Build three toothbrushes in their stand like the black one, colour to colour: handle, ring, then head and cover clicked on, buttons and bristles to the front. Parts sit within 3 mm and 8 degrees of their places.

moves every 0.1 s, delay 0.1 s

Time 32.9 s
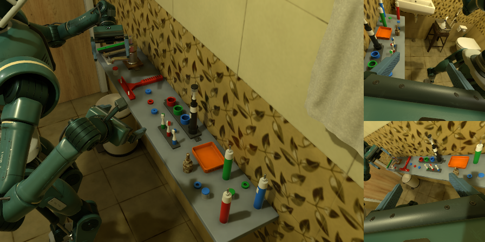C542 R461668434530552580583529451110e391688372 L434682538517549415402497479110e361694599

hold
R502501500500501500500
R510504499499503500500
R523510497498507501500
R537517494496512501500
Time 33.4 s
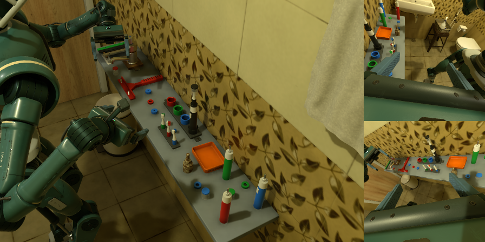C542 R464669434532553579581528448110e391688372 L434682538517549415402497479110e361694599

R548524491494516500500
R554530488492517499500
R554533485490517497500
R551534484489516495500
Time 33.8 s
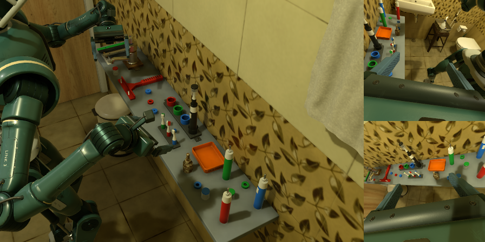C542 R485680430548560564567522429110e397684370 L434682538518549415402497479110e361694599

R544532484488513494500
R535528486489510494500
R525521489491507495500e508491497
R515513494494504496500
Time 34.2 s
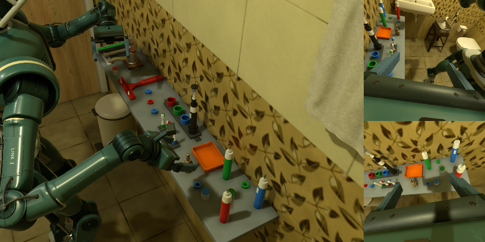C542 R502694424562564545555505416110e403680368 L434682538517549415402497479110e361694599

R507506497
hold
hold
R506503504500497500460 L500501504500497500500
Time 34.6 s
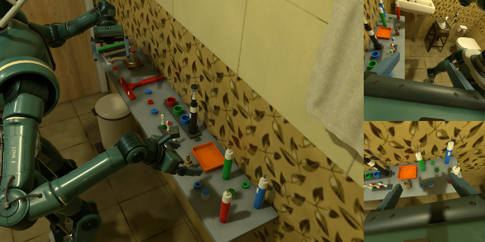C542 R505696422565564541553500415110e404678368 L434682538517549415402497479110e361694599

R513508508500494500460 L501503508501493500500
R522514513500489500460 L502505514502488500500
R529519517500485500460 L503506518503484500500
R533521519500483500460 L503507521503482501500
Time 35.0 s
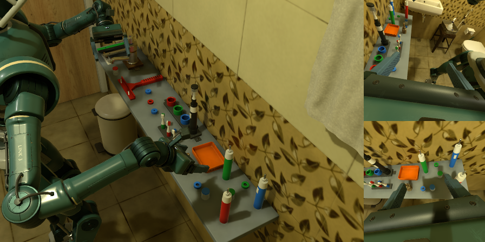C542 R512700427559564549563501423085e410675368 L435684542529551419406498466110e356693600

R532521518500483500468e547466507 L503506521502483501500
R525516513499487499500e537466507 L502505516502487501500
R517510507499493499500e525476507 L501503510501491501500
R511507506500495500500e518484507 L500502507501493500500
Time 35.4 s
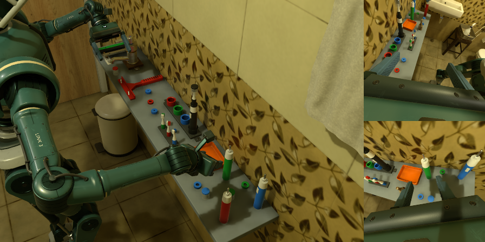C542 R524708434547565560579500438049e429663370 L436686550545554429416498445110e346692603

R511507502500495500500 L500503507501494500500
R512506500500495499500 L500503508501494501500
R511507503500495500500e510519510 L501503510501492501500
R511509507500494500500e511524513 L502505515502487501500
